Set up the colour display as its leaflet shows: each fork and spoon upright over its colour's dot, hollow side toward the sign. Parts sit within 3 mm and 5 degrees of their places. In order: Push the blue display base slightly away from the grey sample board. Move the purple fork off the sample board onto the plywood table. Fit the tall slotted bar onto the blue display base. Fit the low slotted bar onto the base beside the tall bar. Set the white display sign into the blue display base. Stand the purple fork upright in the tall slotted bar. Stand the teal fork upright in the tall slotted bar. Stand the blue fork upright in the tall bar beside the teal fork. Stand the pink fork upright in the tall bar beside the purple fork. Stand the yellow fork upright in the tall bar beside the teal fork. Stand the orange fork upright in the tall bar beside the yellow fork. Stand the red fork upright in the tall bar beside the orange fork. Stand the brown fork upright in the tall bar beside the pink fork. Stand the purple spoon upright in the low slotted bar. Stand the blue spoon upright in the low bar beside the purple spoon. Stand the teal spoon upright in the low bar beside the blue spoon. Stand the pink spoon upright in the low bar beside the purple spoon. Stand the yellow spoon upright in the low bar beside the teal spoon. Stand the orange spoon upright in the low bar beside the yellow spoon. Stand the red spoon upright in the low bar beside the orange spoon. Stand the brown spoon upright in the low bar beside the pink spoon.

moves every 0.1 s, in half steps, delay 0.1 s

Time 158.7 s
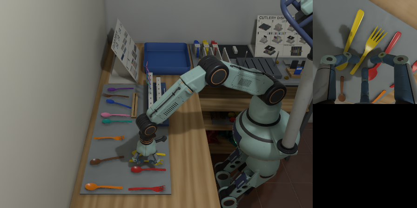C541 R491775469500600505492505400028t500478633i519511633m481511633e557663493

R497518503
R499520501
R500518500
R500516500
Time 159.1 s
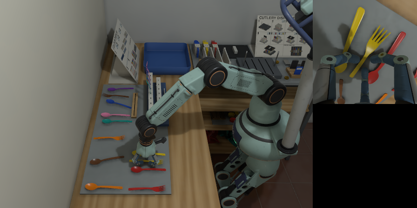C541 R491778469500600505492505400028t500478633i519511633m481511633e556665493

R499510499t500506500i495497500m504497500
R500506500
R500506500t500506500m504498500
Rt500504500i495497500m505498500
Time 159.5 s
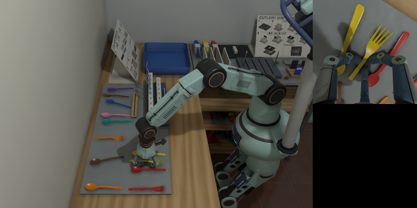C541 R491781469500600505492505400020t500483633i515509633m483509633e555666493

Rt500504500i495497500m505498500
Rt500501500
Rt500499499i496497499m505497499
Rt500501499i499498499m501499499
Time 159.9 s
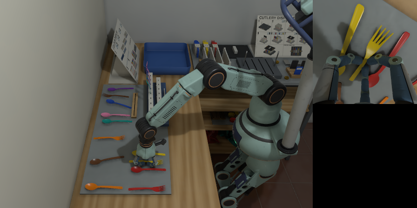C541 R491781469500600505492505400013t500485634i511507633m488508633e555667493

Rt500504497i497497497m503497497
Rt500507497i495496496m505496496
Rt500507496i494496495m506496495
Rm505496496
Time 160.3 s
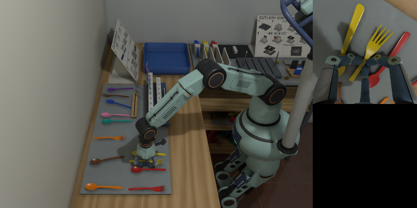C541 R491781469500600505492505400008t500486633i508506631m491507631e555667493

hold
R500496500
R500492500
R500484500
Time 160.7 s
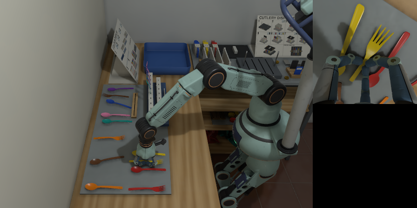C541 R491780469500600505492505400006t500486632i507506630m492506630e555667493

R500478500
R500476500
R500476500
R500486500
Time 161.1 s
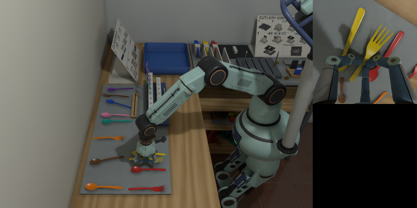C541 R491776469500600505492505400006t500486632i507506630m492506630e556664493

hold
R500500500
hold
R500496500500502500500
R500482503499504499500
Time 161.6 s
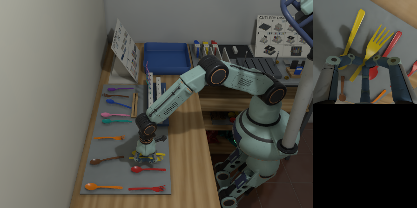C541 R491775469500600505492505400006t500486632i507506630m492506630e557663494

R502466507497508497500
R505462521490520493500
R508468532480536487500
R509472544471550484500
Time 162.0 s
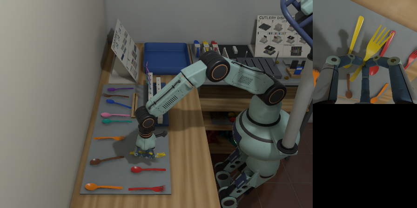C541 R492769471503600502484502401006t500486632i507506630m492506630e558660496

R510474551465558481500
R509472552462564479500
R507470554461566477500
R507472554461564477500
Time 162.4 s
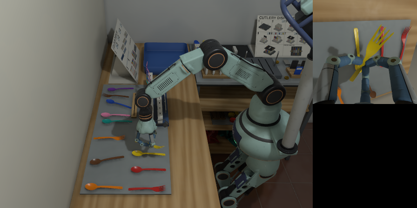C541 R494762481511595470439483423006t500486632i507506630m492506630e558654510

R507472554461564477500
R509472552461564477500
R510472553461562477500
R512470555461562477500
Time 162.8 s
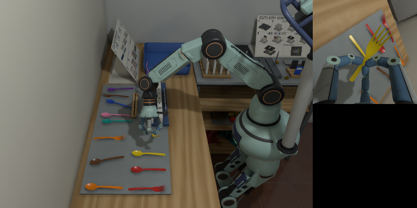C541 R496755492503580440408479467006t500486632i507506630m492506630e560650524

R510470556461562477500
R509470558460562479500
R509470561457562479500
R509466563457562482500
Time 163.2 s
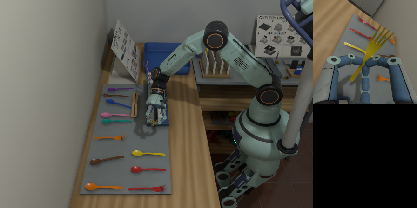C541 R497748504482560422402493518006t500486632i507506630m492506630e565646536

R509466566457562484500
R508466573457564487500
R508464579462564491500
R506464590466568498500
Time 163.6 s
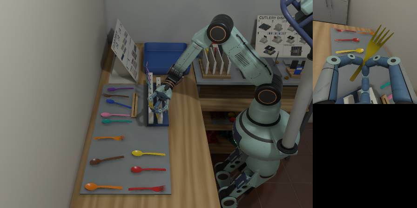C541 R498741517454541421418512555006t500486632i507506630m492506630e571643546

R502464600472568507500
R497466609488566516500
R493470613502562521500
R489478605515552522500
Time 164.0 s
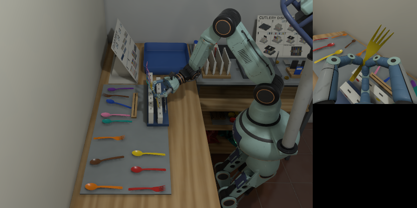C541 R498731543415523453457522588006t500486632i507506630m492506630e578638551

R486486591520542519500
R481500567517532514500
R477512542514522508500
R475522518
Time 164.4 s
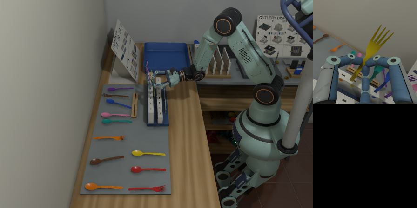C541 R495730562403516481482507598006t500486632i507506630m492506630e579638553

R476524502503504503500
R486518498
hold
hold
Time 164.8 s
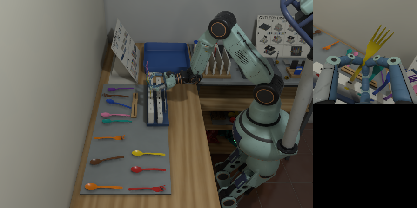C541 R491734563402515485485504599006t500486632i507506630m492506630e575643554

hold
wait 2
R503504500
R504508501
hold
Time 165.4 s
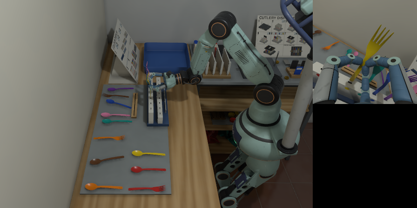C541 R491734563402515485485504599006t500486632i507506630m492506630e574643554

R500504500
R500504500
R500506500
R500506500
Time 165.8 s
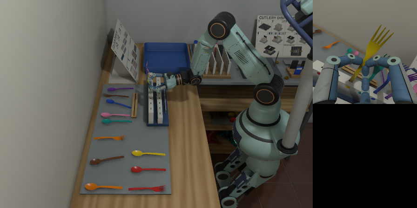C541 R492735563402515485485504599006t500486632i507506630m492506630e574644555

R500504500
R500504500
R500506500
R500508500
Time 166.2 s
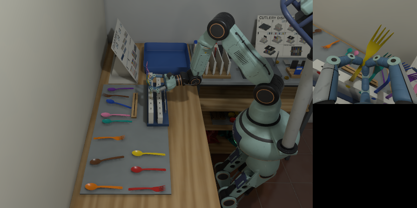C541 R492736563402515485485504599006t500486632i507506630m492506630e573644555

R500510500
R500512500
R500512500
R500510500
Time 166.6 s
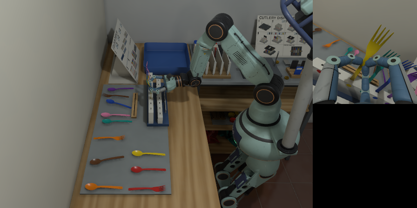C541 R492738563402515485485504599006t500486632i507506630m492506630e572646556

R500512500500498500500
R500512500
R500510500
R499510499
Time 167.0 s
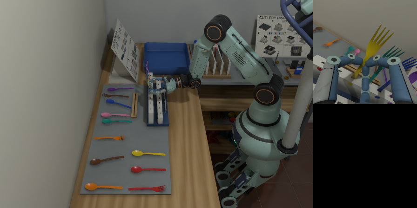C541 R492741563402515484484504599006t500486632i507506630m492506630e571648557

R499512499
R500512500
R500508500
R499504501
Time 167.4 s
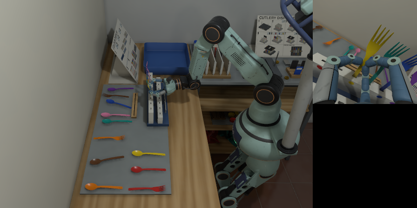C541 R491743563402515484484504599006t500486632i507506630m492506630e569650558

R500504500
R500504500
R500504500
hold
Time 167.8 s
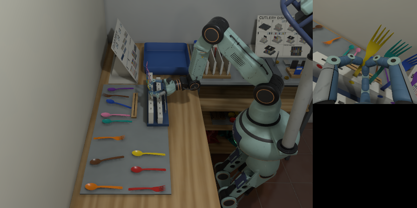C541 R491744563402514484484504599006t500486632i507506630m492506630e569651558

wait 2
Rt500505497i498497498m502497498
Rt500501498i502499500m498499500
Rt500498500i507502502m494501502
Rt500497500i508503502m493502502
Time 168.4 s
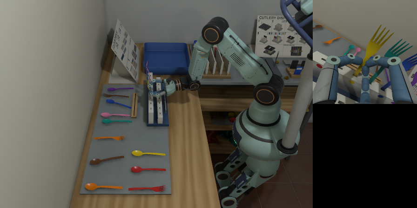C541 R491744563402515484484504599008t500486632i508506630m491507630e568651558

Rt500497500i508503502m493502502
Rt500498500m495502502
Rt500499500i502500501m498501501
hold
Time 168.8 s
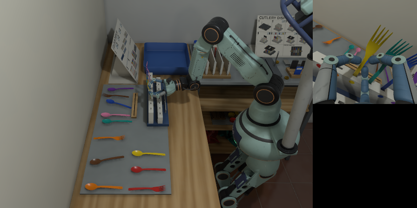C541 R491744563402515484484504599020t500482632i516509633m484509633e568651558

Ri499499500m501500500
Rt500501500
hold
R507500501
R520496502
R530492498503494500500
R534490488507488498500
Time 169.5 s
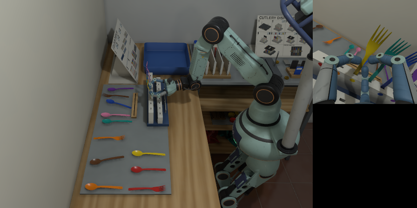C541 R493744563402515484484504599019t500483632i515508633m485509633e569651559

R530488468514476497500
R522486441522462494500t500499500i501501500m499500500
R512490423532450492500t500495500i504503500m496502500
R503496415541442492500
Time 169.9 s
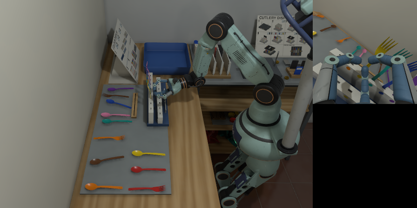C541 R500742555407520469467495594019t500483632i515508633m485509633e574646559

R490500414545438493500
R476502417546436494500
R461508422549438497500
R451512430551442498500
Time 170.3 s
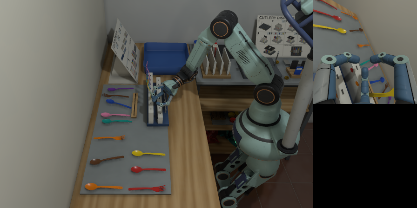C541 R498742536429539441430471565028t500478632i519511633m481511633e575640551

R443518435554444501500
R437522441554444504500
R430526449555446508500
R425528457557450509500
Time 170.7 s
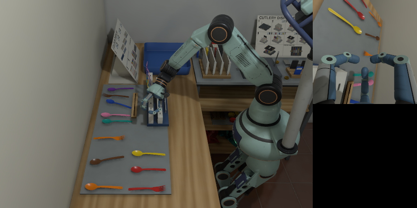C541 R489746523453561436413456522028t500478632i519511633m481511633e569643542

R420532463557452512500
R414534466557452515500
R410536471559452516500
R407538476561454519500
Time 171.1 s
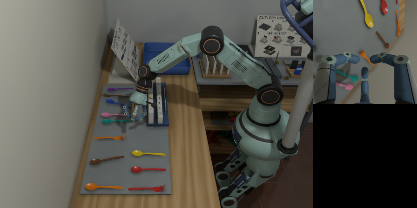C541 R470754514471584455421452462028t500478632i519511633m481511633e559652532

R409540478560458521500
R412540478557464521500
R427544481549472518500
R446546485537478516500
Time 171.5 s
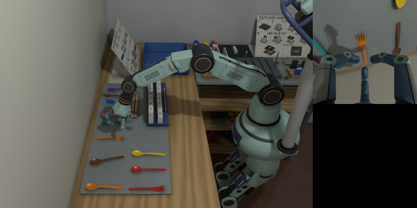C541 R450763510469594485445469422028t500478632i519511633m481511633e549669521

R469546493523488511500
R489544498509496505500
R499532501
R501514501500500500500
